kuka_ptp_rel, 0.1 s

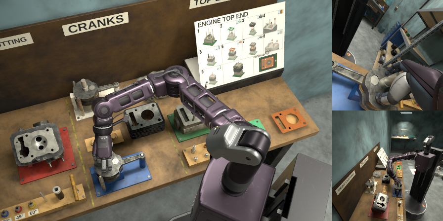R joints 79 36 -88 89 119 -69 -75, 458 -38 136, 2 8 -100, -48 88 6, 50, tips 15 9 104, 21 71 105, 2 72 105, -8 34 56, -18 33 50. Torso joints 653. Base. Camera 103 353 1210, 20 -52 -83, -91 -42 4

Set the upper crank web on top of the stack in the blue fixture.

GRIP(49.4)
